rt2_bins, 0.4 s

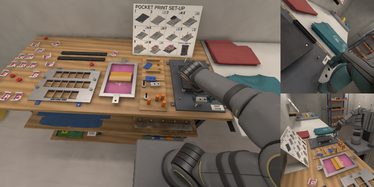R 335 -107 68, 3 -1 -100, 0 -100 1, 47, tips 12 10 104, 17 69 105, 3 70 105. Base. Head 3 54. Camera 12 162 543, 58 3 -81, 5 -100 0

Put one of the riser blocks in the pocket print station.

0 128 128 121 128 128 128 154 128 128 128 128 128 128 128 128 128 128 128 128 128 128
